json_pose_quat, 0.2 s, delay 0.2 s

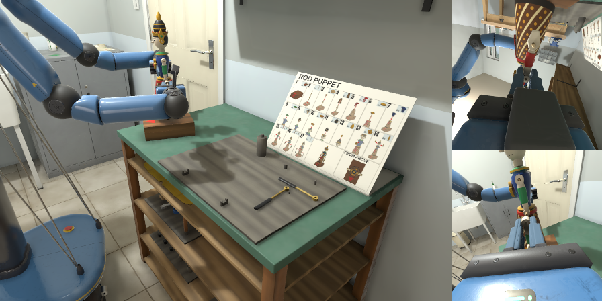R 581 -114 227, 7 100 1, 100 -7 0, 16. L 603 107 222, -10 -99 -11, 99 -11 1, 16. Base. Camera 396 -1205 520, 31 83 -45, 94 -35 0
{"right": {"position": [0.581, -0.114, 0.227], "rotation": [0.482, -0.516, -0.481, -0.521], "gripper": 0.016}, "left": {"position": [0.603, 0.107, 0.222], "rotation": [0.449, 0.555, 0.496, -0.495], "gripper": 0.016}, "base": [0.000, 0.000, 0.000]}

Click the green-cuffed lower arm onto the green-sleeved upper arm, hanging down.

{"right": {"position": [0.582, -0.114, 0.227], "gripper": 0.000}, "left": {"position": [0.597, 0.092, 0.226], "rotation": [0.479, 0.520, 0.479, -0.519], "gripper": 0.000}}
